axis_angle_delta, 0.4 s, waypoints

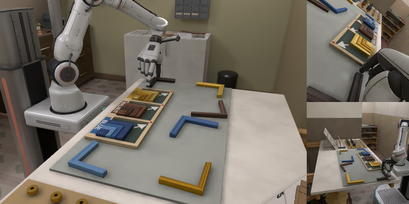R 390 298 32, 0 -2 -100, -5 -100 2, 89, tips 21 -8 176, 21 141 178, 9 62 105, -14 57 94, -30 56 85. Base. Camera 767 -878 472, -28 86 -42, 95 31 0

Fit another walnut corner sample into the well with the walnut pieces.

position: -0.1 0.1 -0.2; rotation: 0.95 0.25 0.16 0.1; gripper: 8.1; thumb: 0.0 0.6 0.0; index: 0.0 -0.6 0.0; middle: 0.0 0.0 -0.1; ring: 0.0 0.0 0.0; little: 0.1 0.0 -0.1
